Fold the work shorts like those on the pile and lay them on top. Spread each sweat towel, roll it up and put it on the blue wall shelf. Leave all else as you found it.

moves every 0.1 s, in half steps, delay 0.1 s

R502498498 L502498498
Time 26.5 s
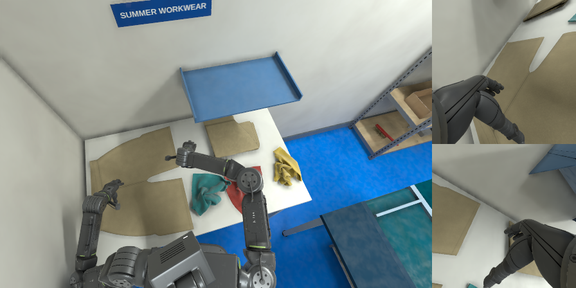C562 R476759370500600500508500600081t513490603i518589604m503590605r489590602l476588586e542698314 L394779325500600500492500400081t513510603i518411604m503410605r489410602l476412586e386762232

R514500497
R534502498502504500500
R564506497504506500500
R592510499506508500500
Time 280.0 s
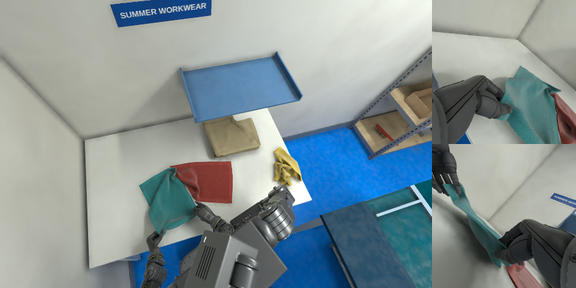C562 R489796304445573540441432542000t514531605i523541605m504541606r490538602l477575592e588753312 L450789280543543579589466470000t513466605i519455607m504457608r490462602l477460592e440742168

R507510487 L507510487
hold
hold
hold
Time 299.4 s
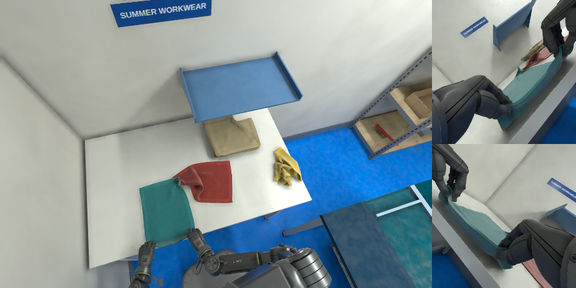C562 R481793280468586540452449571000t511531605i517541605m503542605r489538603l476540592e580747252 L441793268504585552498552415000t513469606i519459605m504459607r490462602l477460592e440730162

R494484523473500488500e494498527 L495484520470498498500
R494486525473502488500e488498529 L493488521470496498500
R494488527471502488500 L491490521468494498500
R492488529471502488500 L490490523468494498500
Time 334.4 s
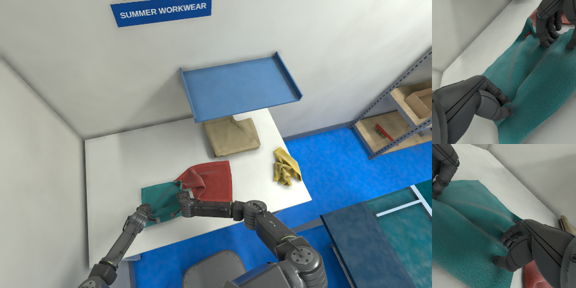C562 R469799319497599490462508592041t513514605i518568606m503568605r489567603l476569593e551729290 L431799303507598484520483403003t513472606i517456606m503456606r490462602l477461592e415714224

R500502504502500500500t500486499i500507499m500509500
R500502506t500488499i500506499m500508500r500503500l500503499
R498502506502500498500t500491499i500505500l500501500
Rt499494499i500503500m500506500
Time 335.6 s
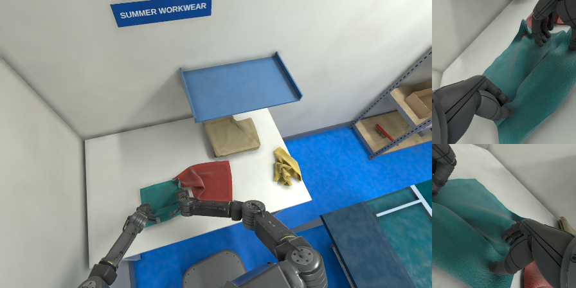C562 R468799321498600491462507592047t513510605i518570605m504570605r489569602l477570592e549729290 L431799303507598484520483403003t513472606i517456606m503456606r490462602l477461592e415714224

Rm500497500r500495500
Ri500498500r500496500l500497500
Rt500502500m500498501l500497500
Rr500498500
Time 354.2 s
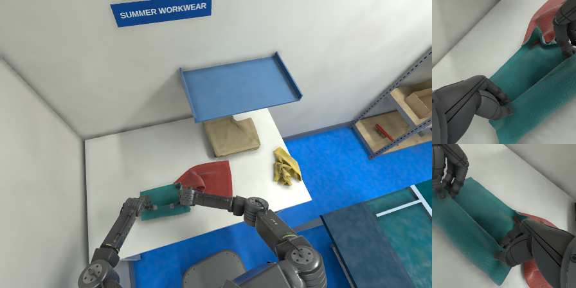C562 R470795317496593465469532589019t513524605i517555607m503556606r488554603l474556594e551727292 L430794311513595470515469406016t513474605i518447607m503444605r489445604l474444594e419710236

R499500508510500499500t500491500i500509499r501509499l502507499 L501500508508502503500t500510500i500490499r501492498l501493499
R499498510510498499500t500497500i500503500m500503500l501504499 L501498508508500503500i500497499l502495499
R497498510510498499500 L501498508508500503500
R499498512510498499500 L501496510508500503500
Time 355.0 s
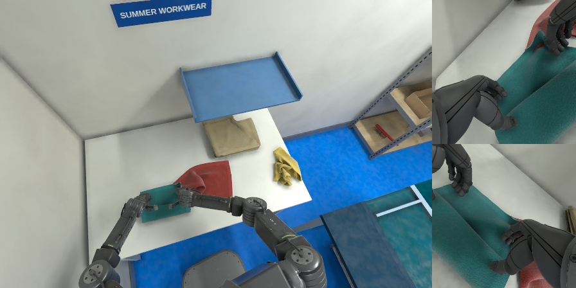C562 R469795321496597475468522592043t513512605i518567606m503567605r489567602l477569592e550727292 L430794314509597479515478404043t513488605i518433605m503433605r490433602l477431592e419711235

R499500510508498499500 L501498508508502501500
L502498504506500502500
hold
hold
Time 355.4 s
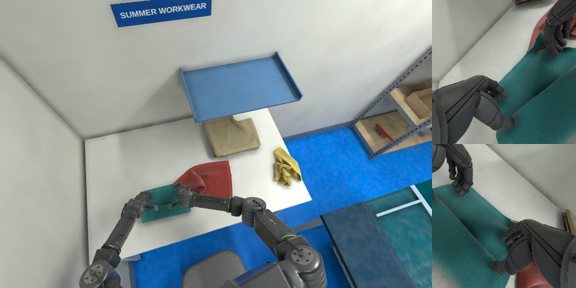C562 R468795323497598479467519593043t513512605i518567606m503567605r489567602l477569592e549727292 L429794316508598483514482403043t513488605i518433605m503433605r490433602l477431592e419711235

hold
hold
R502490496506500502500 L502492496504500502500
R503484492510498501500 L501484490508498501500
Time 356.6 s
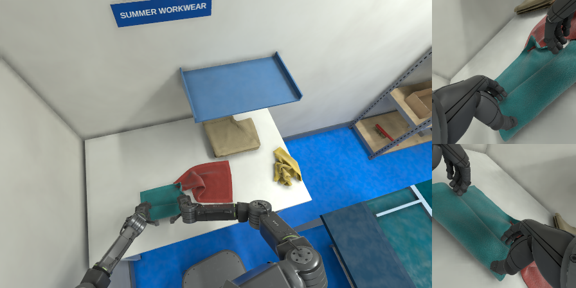C562 R471792309495599490466508594043t513512605i518567606m503567605r489567602l477569592e557731290 L432791301506600494516493402043t513488605i518433605m503433605r490433602l477431592e411711218

R510524469517500507500 L511522463516500503500
R507534479521500509500 L508536475520500503500
R505536488523500508500 L505538486524500504500
R505530492523500508500 L505534492526500504500
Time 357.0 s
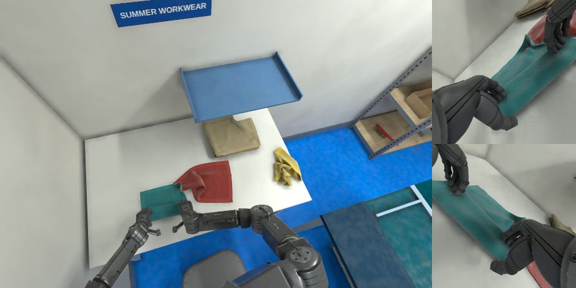C562 R472797306491600501466496594043t513512605i518567606m503567605r489567602l477569592e559735285 L433796297505600504517504401043t513488605i518433605m503433605r490433602l477431592e412716210

R504522496519500507500 L504522494522500504500
R504514496515500507500m500499500 L504514496518500503500
hold
R502506500504498502500r501499500 L502504498m501501500
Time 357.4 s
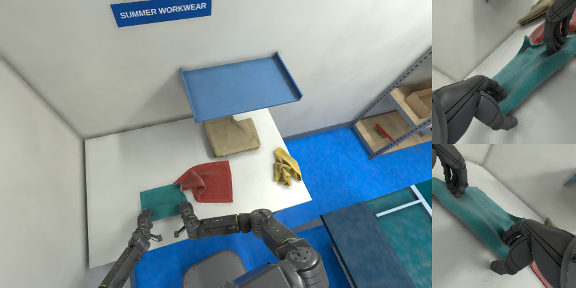C562 R472799305487599510466486593043t513512605i518567606m503568605r489568602l477569592e559736283 L433799296503599516516515402043t513488605i518433605m503433605r490433602l477431592e415721205

R502506500i500499500
R502504500500500500500
Lm500501500
Lr499500501
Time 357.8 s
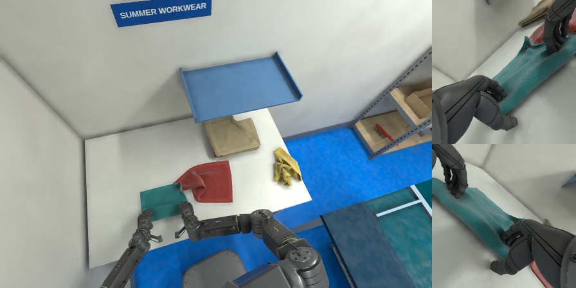C562 R472799305486598512466484593043t513512605i518567605m503567605r490567602l477569592e559736283 L433799296503599516516516403043t513488605i518433605m504433605r490433602l477431592e416721205

hold
R502504502t500505500i500495500m500495500r500495500l500496500 L500500502t500495499i500505500m500505500r500505500l500504500
R500504506 L501498508
R499502508t500505500i500495500r500495500 L501498510t500495500i500505500m500505500r500506500l500504500
R499502508t500505500i500494500m500495500r500495500l500496500 L501498510t500496500i500505500m500505500r500505500l500504500
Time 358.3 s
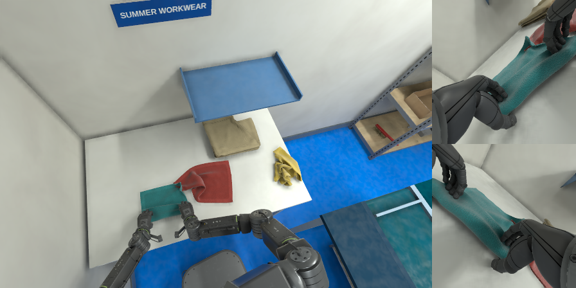C562 R472799306486598512466484593035t513516605i518563606m503563605r490563602l477565592e559736283 L433799297503599516516516403034t513484604i518438605m503437605r490437602l477435592e416721206

R501502508t500505500i500494500m500496501r500495500 L501498508t500496500i500505500m500505500r500505500l500504500
R501502508t500504500i500494500m500496501r500495500l500496500 L501498508t500496500i500504500m500505500r500505500l500504500
R500502506t500505500i500494500m500496501r500495500l500496500 L501498508t500496500i500505500m500505500r500505500l500505500
R500502506t500505500i500493500m500495500r500495500l500496500 L501498508t500496500i500505500m500505500r500505500l500505500
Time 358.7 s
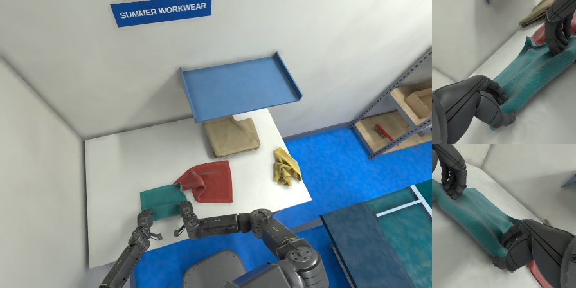C562 R472799308486598512466484593024t513521605i518557606m503558605r490558602l477560592e558736283 L433799299503599516516516403024t513480605i518443605m503443605r490443602l477440592e416721207

R500502506t500505500i500493500m500495500r500495500l500495500 L500498506t500496500i500505500m500505500r500506500l500505500
R500502506t500505500i500492499m500495500r500495500l500495500 L500498506t499495500i500505500m500505500r500506500l500505500
R500502506t500506500i500491499m500495500r500495500l500494500 Lt499495500i500505500m500505500r500506500l500505500
Rt500507499i500492499m500495500r500494500l500494500 Lt499494500i500506500m500505500r500506500l500505500
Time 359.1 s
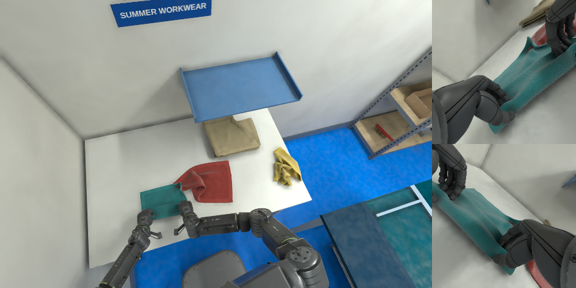C562 R471798309487598512466484593015t513524605i518551606m503553605r490553602l477554592e558736284 L433798300503599516516515403017t513477605i518448606m503448606r489450603l477447592e416721208

Rt500509499i499492499m500495500r500494500l500494500 Lt500493500i500506500m500506500r500506500l500505500
Rt500507499i499497499m500494500r500494500l500494500 Lt500491499i500507499m500506499r500506499l500506500
Rt500504499m500494500r500494499l500494500 L502500500t500495499i500508499m500507499r500507499l500506500
Rm500494500r500493499l501494500 Li500508499m500507500r500507499l500506500
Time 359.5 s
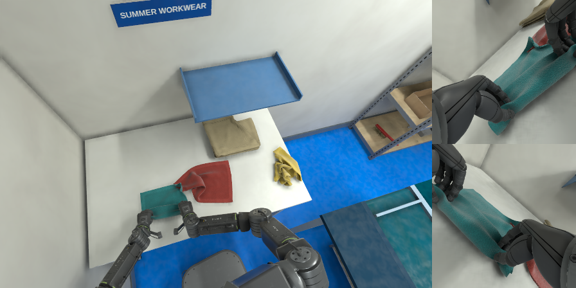C562 R471798309486598512466484593011t513526606i518549606m503549606r490547603l476546592e558735284 L433798300503599516516516403011t514476606i518452606m503453606r489456603l476454592e416721208

Rt500509498i500495499m500498499r500494499 Li500508498m500507499r500506499l500506500
Rt501515496i500492498m501497498 Li500508498m500507499l501505500
Rt502521493i500489496m501496497 Lt499488497i499505498m501503498
Rt502521493i499489496 Lt500482495i498507497m501504497
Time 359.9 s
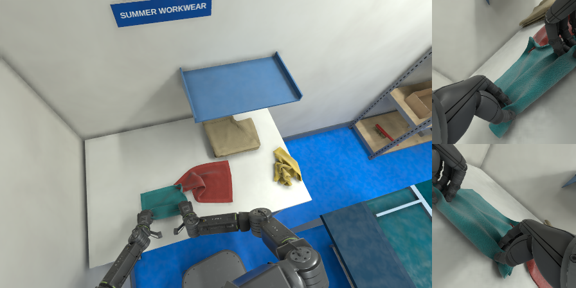C562 R471798309487598511465484593004t513530605i518546606m504547605r489544603l477542592e558735284 L433798300503599516516516403009t514478606i519457606m503457606r489460602l477460592e416721208

Lt500477493i498510496m501505497
Rt501517494 Lt500478493
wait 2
R502502500496500498500m500496499 L500498500496500500500
R502498502492500497500 L500494502492500501500
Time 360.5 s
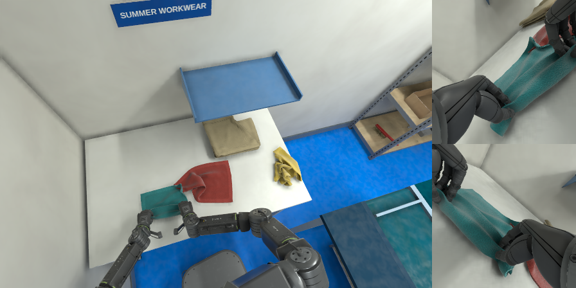C562 R471798309487598511465485593003t513531605i517546606m504547605r489544603l477542592e558735284 L433798300503599516516515403006t514475605i518456606m503457606r489461602l477460592e416720208

R502494504486502497500e497488516 L498490504488500499500
R503490508484502495500r500497499 L498484506484500497500
R501486510482502495500 L497480508480500497500
R501484512479502493500 L499480510478500498500
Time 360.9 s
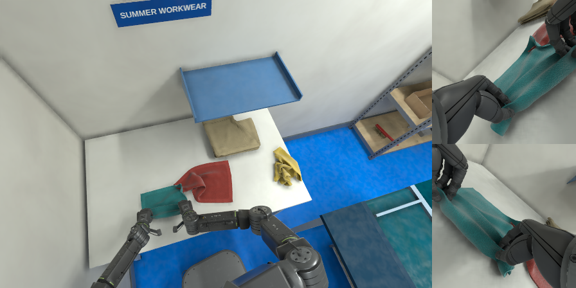C562 R471797310489599503466493594002t513531605i517546605m504546605r489542602l477542592e557734287 L432796301504600508517507402005t514475605i518456606m504457606r489461602l477460592e413717212

R499484512479502493500t502517494 L497480514478500498500
R499484512480502495500 L497480516478500496500t500479493e490462551
R497484514480502495500i500491497 L497480518478500496500
R497484514480502497500 L497478520478500496500
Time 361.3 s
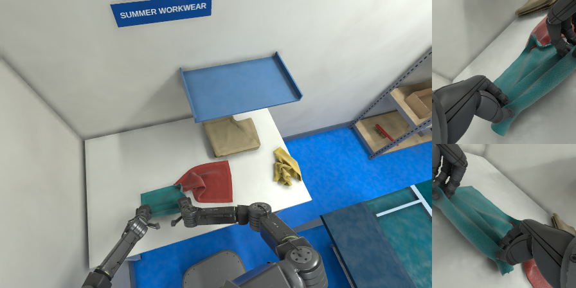C562 R470795311492599491467506594002t513531605i518545605m504546605r489541602l477542592e556732289 L431793303506600495517494402005t514475606i518456606m504457606r489461602l477460592e411711220

R497484518478500498500m500496498r500499500 L496480524477500494500
R495484520478500500500l500499500 L494480529479500493500
R496486524478500500500 L492484533479500493500
R494488529480502499500 L491486539479500493500
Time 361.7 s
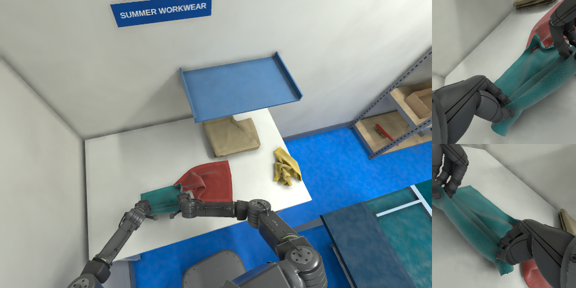C562 R470792315494598479467518593002t513531605i518545606m503546605r489540602l477541592e554729292 L430790307510598483516482403005t514474606i518456606m504457606r489461602l477460592e412707228

R492492533480502499500 L491494543480500495500
R491496539480502499500 L489498549484500495500
R489502543484500499500 L489506549488500497500
R489508543486500499500 L489512547492500497500
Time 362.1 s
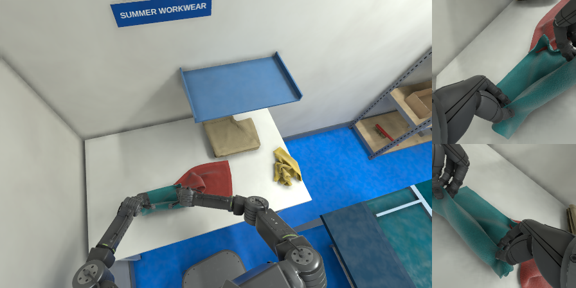C562 R468792320494595468468528590002t513531605i518544606m503546605r489540602l477541592e550726294 L428790315513595473516471406005t514474606i518456606m504457606r489461602l477460592e418707238

R491510537 L493516537
R494512529 L496518524498500500500
hold
hold
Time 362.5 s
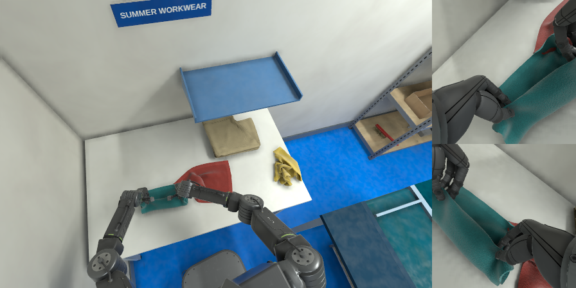C562 R466794326494593464468532589002t513530605i518544605m503546605r489540602l477541592e545724294 L427793320514595471515469406005t514474606i518456606m504457606r489461602l477460592e425709244

L502500500
R502498500
hold
hold
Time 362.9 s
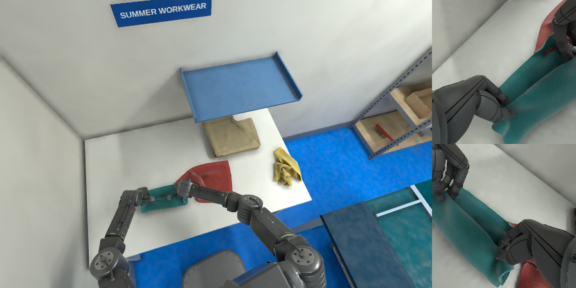C562 R466794326494593465468532589002t513530605i518544605m503546605r489540602l477541592e545724294 L427793320514595471515469406005t514474606i518456606m504457606r489461602l477460592e426709245

R500496504504500500500t501515494i499494497m500498499r500502501l499502500 L502496504502500502500t500482494i499508497m500503498r500498501l499498500
R499494508508500501500t500502498i499506500m500507501r499512502l496511501 L501494508506500502500t499495498i500496500m500492500r499488502l497488502
R497492510512500501500t500487500i500518501m500517501r499520501l499523501 L501494510508500503500t499509499i500482500m500484500r500476501l498478501
R497492510514500501500t500481500i500521500r500524500l501524499 L501496508510502503500t499514499i500480500m500482500r500479500l500478500
R499494508514500501500t500482500i500516499m500514499r501515499 L501496508510502503500t499516499i500481498m500484499l502483498
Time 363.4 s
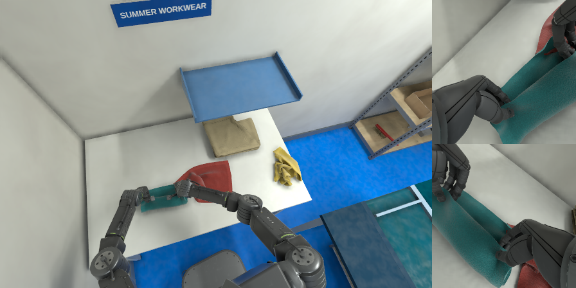C562 R465793328494595469468528591018t513525605i518556606m503557606r488555604l474557594e544723294 L427793322513596474515472405019t513477605i518446606m503446606r488445604l475445594e426709245

R499496508514500501500m500507499r501509499 L501496508510502503500t499508500i500491499r501492499
R499498510514500501500t500497500i500502500m500504500r501503499 L501496510508500503500m500495500r501495499l501495499
R497498510514498501500l500501500 L501496510508500503500
R497498510514498501500 L501498510508502503500
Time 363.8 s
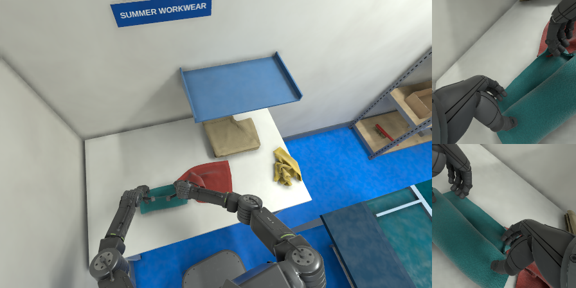C562 R465793330494597477468520593042t513512604i518567605m503567605r489567602l477568592e544724294 L426793324511597479515477404043t512489605i518433605m503434605r489434602l477432592e425709244

R497498510512498503500 L501498510510502503500
R499500510512500501500 L501498510510502503500
R499500510514500501500 L501498510510500503500e507498508
R499500510514500501500 L501498510510500503500
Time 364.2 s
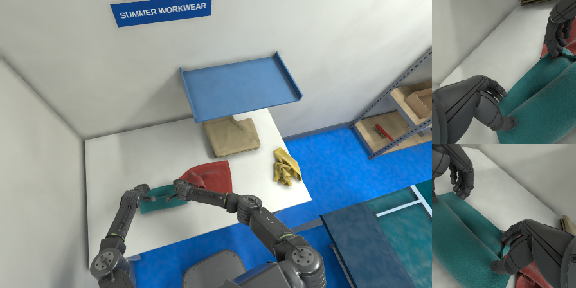C562 R464793332493598484467513594042t513512605i518567605m503567605r490567602l477569592e544724293 L426793326509598484515483403043t512489605i518433605m503433605r490433602l477431592e426710244

R499500508512500501500 L501498508508502503500
R500500506508500501500
L502498500504500502500
L502498498
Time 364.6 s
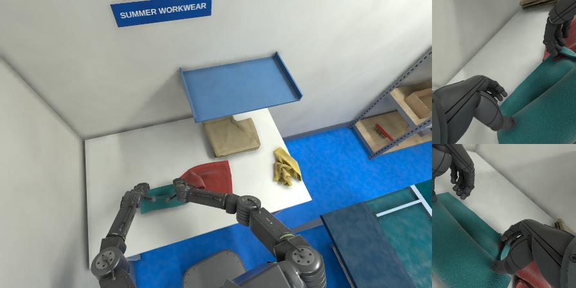C562 R463793334493599490467507594042t513512605i518567605m503567605r490567602l477569592e543724293 L425793328507599488514487402043t512489605i518433605m503433605r490433602l477431592e426709245

R502498498
hold
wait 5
L504496496
R506498494 L506496494 B502500500
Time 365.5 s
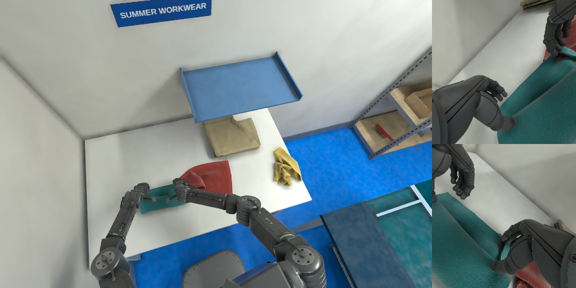C562 R463793334493599490467507594042t513512605i518567605m503567605r490567602l477569592e543724293 L425793328507599489515488402043t512489605i518433605m503433605r490433602l477431592e426709244

R507498489 L507496489 B504500501
R509500487 L511498485 B506500501
R513500483e514504505 L513500481 B508500501
R517500479 L514498477 B511500501
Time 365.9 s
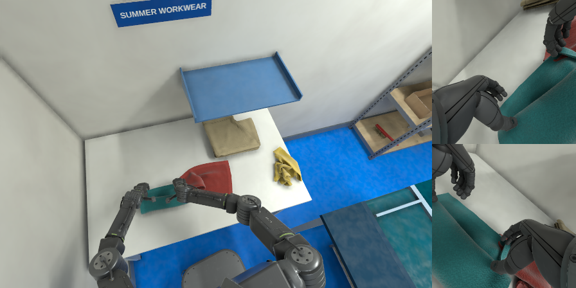C562 R463793334492599491467506594042t513512605i518567605m503567605r490567602l477569592e544725295 L425793328507599489515488402043t512489605i518433605m503433605r490433602l477431592e423709245

R518500475 L518498473500502500500 B512500502
R518498471 L520498470 B513499502
R522498466500502500500 L522498466 B514499502
R523498464 L523498464 B515500502
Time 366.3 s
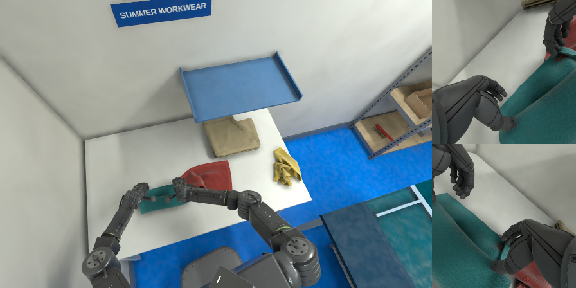C562 R463793335493599491466506594042t513512605i518567605m503567605r490567602l477569592e546726301 L425793328507599489515488402043t512489605i518433605m503433605r490433602l477431592e417709245

R525500464 L523498464 B515500502
R521500462 L521498464 B515500502
R523500462 L523498464498502500500 B515500502
R523498462 L523498464 B515500502
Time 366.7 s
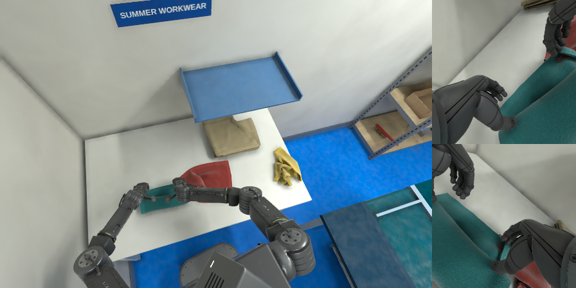C562 R463793335492599491467506594042t513512605i518567605m503567605r490567602l477569592e547729306 L425793328507599489515488402043t512489605i518433605m503433605r490433602l477431592e411709246

R523498464500502500500 L524498466 B515499502
R522498468e520506499 L522498468 B514499501
R520498470e518504499 L520498470 B512500501
R518500473e516504499 L518498473 B510500501
